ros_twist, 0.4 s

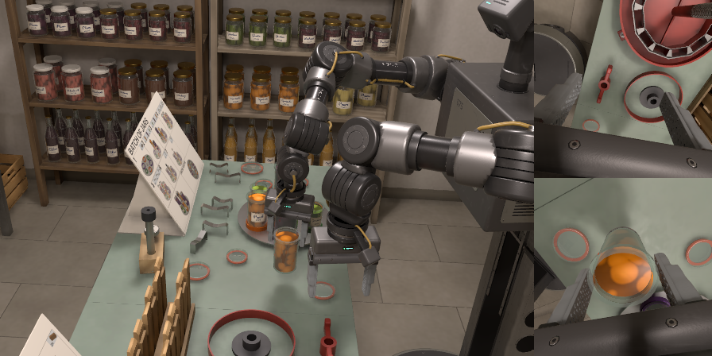R 541 22 145, 1 0 -100, 95 -32 1, 68. L 503 390 299, 0 0 -100, 100 -1 0, 87. Base. Camera 741 1193 993, -11 -86 -50, -99 10 4

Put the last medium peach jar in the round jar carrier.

right_twist: {linear: {x: -0.072, y: -0.183, z: 0.160}, angular: {x: 0.01, y: 0.01, z: 0.28}}
right_gripper: {position: 0.058}
left_twist: {linear: {x: 0.000, y: 0.000, z: 0.000}, angular: {x: 0.00, y: 0.00, z: 0.00}}
left_gripper: {position: 0.087}
cmd_vel: {linear: {x: 0.000, y: 0.000}, angular: {z: 0.000}}
